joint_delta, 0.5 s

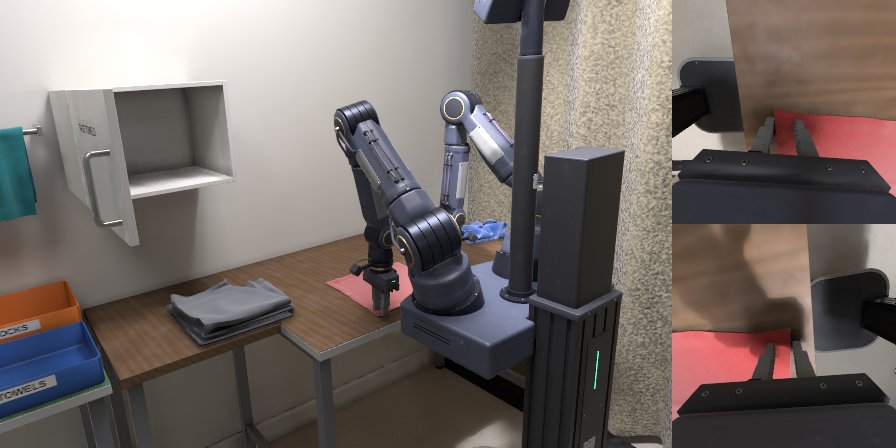R joints -30 51 -20 132 -73 5 4, 315 -124 17, 5 0 -100, -100 7 -5, 25. L joints -18 49 -9 130 -79 13 -3, 332 126 18, 5 -1 -100, 100 -7 5, 29. Torso joints 537. Base. Camera -707 957 665, 80 -53 -28, -57 -82 -6

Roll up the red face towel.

R490507489500498490506502 L495504493500490494511500 B500500500
